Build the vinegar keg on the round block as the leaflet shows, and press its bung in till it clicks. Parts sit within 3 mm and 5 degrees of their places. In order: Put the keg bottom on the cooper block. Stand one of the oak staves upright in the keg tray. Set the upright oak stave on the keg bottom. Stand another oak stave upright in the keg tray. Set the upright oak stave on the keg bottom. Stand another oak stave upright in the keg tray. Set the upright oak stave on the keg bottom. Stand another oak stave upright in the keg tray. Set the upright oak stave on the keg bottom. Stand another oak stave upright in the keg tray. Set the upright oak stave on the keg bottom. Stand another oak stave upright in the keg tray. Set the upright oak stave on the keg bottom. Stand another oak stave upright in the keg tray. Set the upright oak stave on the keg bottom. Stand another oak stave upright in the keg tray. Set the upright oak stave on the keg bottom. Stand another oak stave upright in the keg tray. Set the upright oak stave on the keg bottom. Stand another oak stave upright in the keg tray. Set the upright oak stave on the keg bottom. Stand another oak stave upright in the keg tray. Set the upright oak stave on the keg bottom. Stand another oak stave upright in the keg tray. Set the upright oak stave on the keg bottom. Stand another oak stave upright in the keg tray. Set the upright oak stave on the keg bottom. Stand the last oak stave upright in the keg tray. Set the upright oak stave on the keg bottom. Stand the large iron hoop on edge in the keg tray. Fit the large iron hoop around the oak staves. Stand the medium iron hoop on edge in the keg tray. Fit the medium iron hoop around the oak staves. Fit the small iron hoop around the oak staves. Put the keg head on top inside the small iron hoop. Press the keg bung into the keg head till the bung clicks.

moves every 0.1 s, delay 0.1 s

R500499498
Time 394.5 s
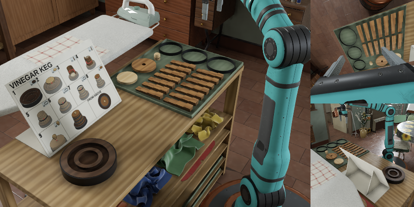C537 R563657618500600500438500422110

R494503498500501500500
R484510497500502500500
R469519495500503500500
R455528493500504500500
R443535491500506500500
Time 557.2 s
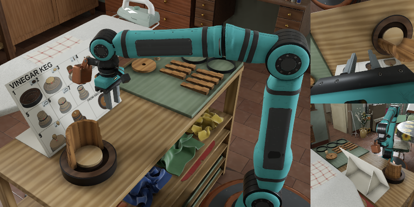C537 R466694506504600496448499414035

R550519566498501496500
R550519566498501496500
R550520566499501495500
R550520566499501495500
R550520566499501495500
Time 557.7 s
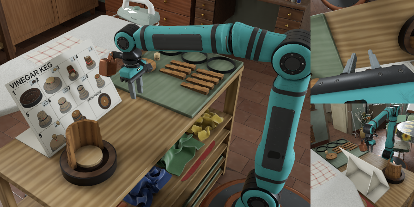C537 R486702533510599492446499416035

R550519566498502496500
R550519566498502496500
R550520566498501496500
R550520567499501495500
R550520567499501495500
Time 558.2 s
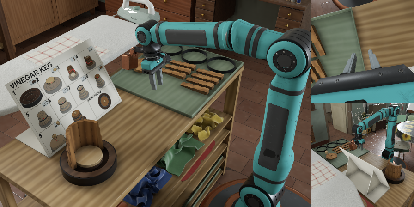C537 R506710559515598488444499417035

R550520566499501495500
R549519565498501496500
R546518561498501496500
R541516555499501496500
R532513543
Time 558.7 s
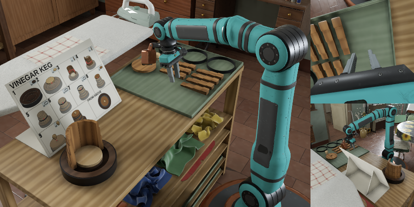C537 R525719585520597485443499418035

R523509530500500498500
R514505518500500498500
R508502510
hold
hold
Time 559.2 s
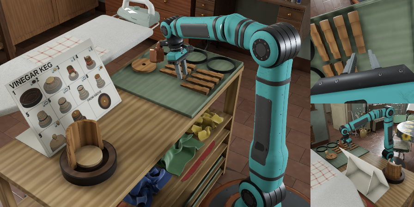C537 R533722596522596484442499418035

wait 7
R500499498
R499499498
hold
hold
hold
R504506497
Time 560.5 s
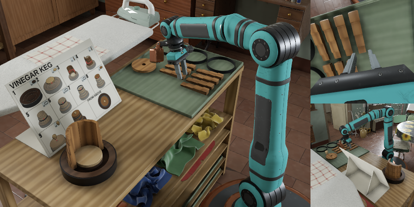C537 R533722596523596484442500418035

R506514495500499500500
R507520495
R505521496
R503520498
R502518498
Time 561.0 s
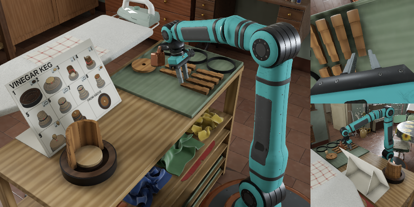C537 R535727595523596484443500418035

R501512499
hold
hold
hold
R500499499501500500479
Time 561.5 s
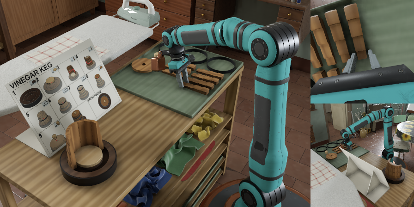C537 R535733594523596484443500418035

hold
hold
hold
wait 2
R500486499
R500472499500500501500
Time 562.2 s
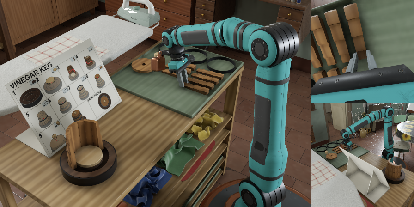C537 R535733594523596484443500418025

R497456498501500503500
R494449496503500506500
R488451493507499511500
R483457490510498516500
R480465488512498520500
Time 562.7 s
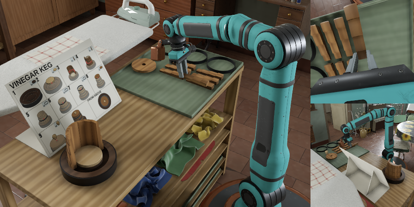C537 R533718594517598488443500418025

R479471487512498522500
R481474486512498522500
R482476485513498522500
R484477484513498523500
R486478483513498523500
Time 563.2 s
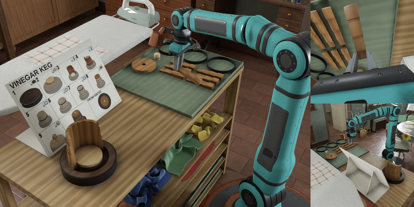C537 R525706589489599505446498416025

R487479482513499523500
R489480482513499522500
R490481481513499522500
R492482480513498522500
R493484480513498522500
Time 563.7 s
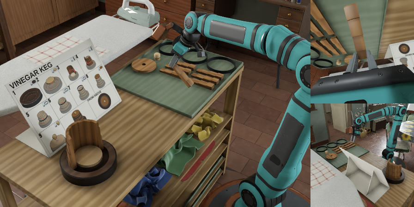C537 R520698582460589521449497414025

R494485480513498522500
R495487479513498523500
R496488479513498523500
R498490478512498522500
R498492478512498522500
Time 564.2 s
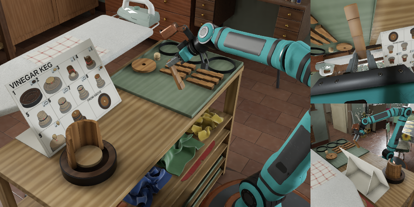C537 R517692574434567534452498412025

R499495478512498522500
R499500478513499522500
R500511481511499519500
R501522484509499516500
R501529490506500510500
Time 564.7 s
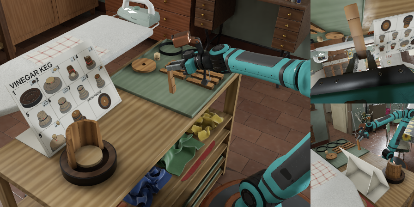C537 R516691565417538541455499411025

R501529495
R501521498
hold
hold
hold
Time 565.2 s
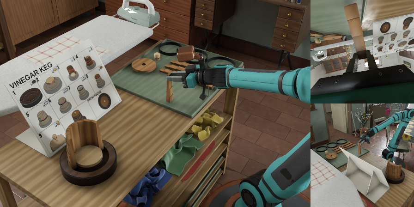C537 R516701563414528543455500411025

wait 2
R501499500
R501499501
hold
R501499501
hold
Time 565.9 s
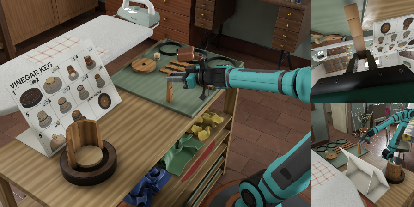C537 R516702563414528543455500411025

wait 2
R501503499
R501506499
R501506499
R501504499500500501523
hold
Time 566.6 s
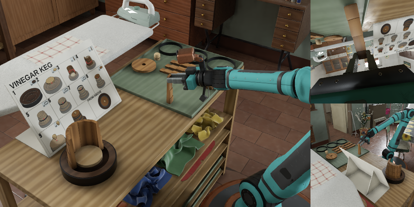C537 R516703563414528543455500411025

hold
R500499500
hold
hold
hold
R500499499503494494500
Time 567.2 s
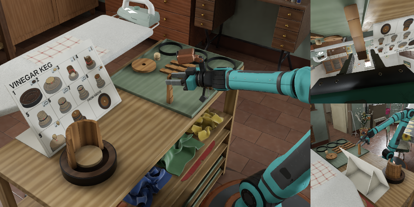C537 R516704563414527543455500411048

R500499499505487487500
R500500499507479479500
R501501499509473473500
R501502499510469469500
R502503500511467466500
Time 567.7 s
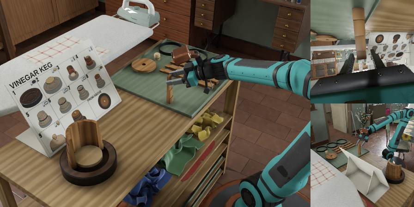C537 R515704563414544526479516404048

R502502500512465464500
R502502500512465463500
R502501500512464463500
R502501500512464463500
R502500500512464463500
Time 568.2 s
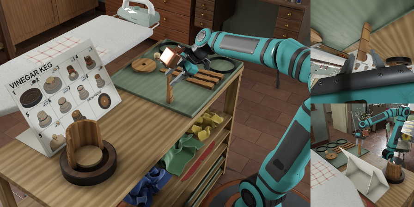C537 R516705563444583499543527414048

R501500500512465464500
R501499500511466465500
R500499500510469468500
R500498500508475474500
R500498500506481481500
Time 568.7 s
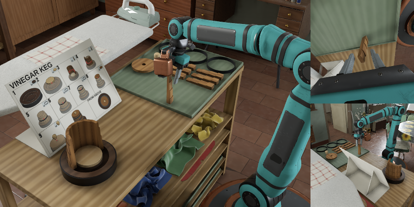C537 R516706563486599497582510443048

R500498499504489488500
R500499499502494494460
R500499499500498498460
R501499499500499499460
R501499499500500500500
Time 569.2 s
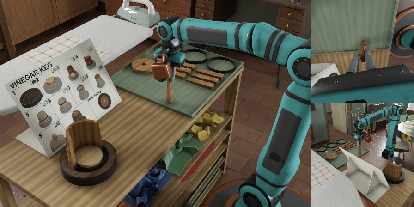C537 R516705563500600500589500455011

hold
hold
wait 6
R500486499
R500472498
R498454494500502500500
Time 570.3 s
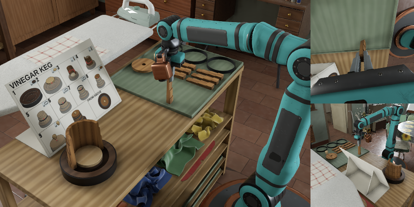C537 R516705563500600500589500455010

R494445488500505500500
R484453475500511500500
R475467461500517500500
R468483451500522500500
R466492446499524500500
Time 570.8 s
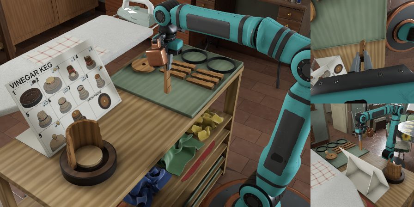C537 R512687557500600501584500446010

R465498445499525501500
R465500445499525501500
R465500444500525501500
R465500444500526501500
R464500444500526501500
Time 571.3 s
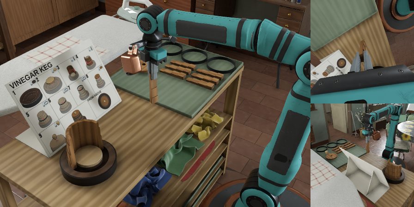C537 R497686535501600501561500421010

R464501445499525501500
R464501445499525501500
R465500445499525501500
R465500444499525501500
R465500444499525500500
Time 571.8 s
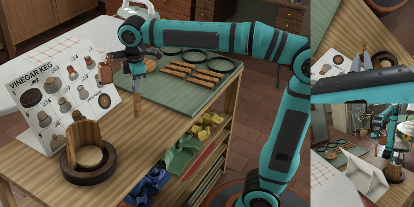C537 R482686513500600501529501404010

R465501444499525500500
R465500444500526500500
R465500445500526501500
R465500445500526501500
R465500445499525501500
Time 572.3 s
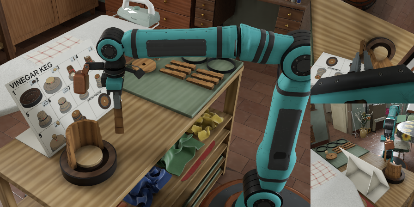C537 R468686491501600501494501400010

R465500445499525501500
R465500446499524500500
R466501450500523500500
R468504458500518500500
R471506468500513501500
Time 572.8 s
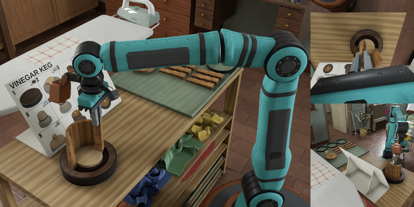C537 R453687469500600500460501408010

R473509478
R474511485
R475512489499501500500
R477511491
R485508494
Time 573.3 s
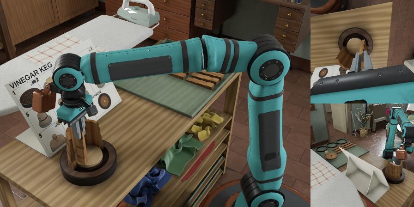C537 R441691460500600500450500413010

hold
hold
hold
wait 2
R501498501
hold
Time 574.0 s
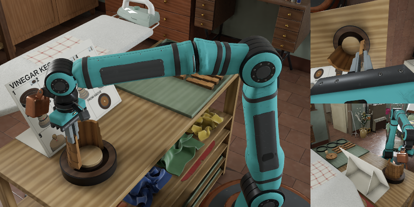C537 R437693458500600500450500414010

hold
R501499501
R501501502
R500503503
R500504504
R499505504
R499505504
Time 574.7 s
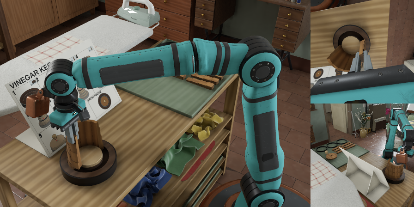C537 R436694459500600500450500414010

R499505504
R500505503
R500505502
R501506501
R501506501
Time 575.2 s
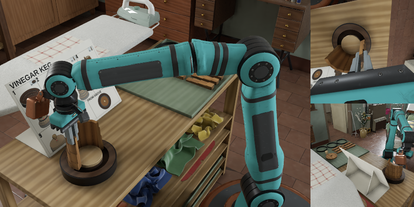C537 R435697460500600500450500414010

R501506501
R501506501
R501506500
R501506500
R501504500
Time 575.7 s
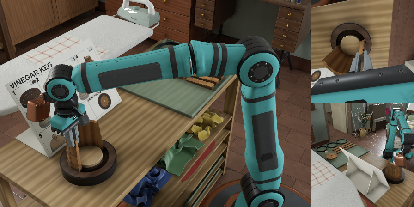C537 R435700461500600500450500414010

hold
hold
R501500500500500500514
R501500500500500500511
hold
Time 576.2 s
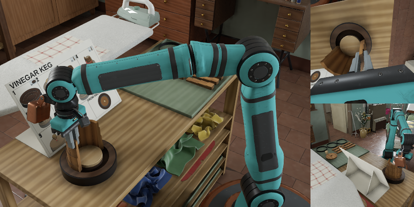C537 R435701461500600500450500414022

R502499500
hold
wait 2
R501486500
R502472502
R505460509
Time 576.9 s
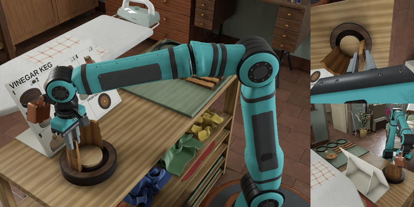C537 R435700460500600500450500414021

R510456519500500499500
R518465538499501498500
R525475555499501498514
R531484569498501498500
R533488574498501497500
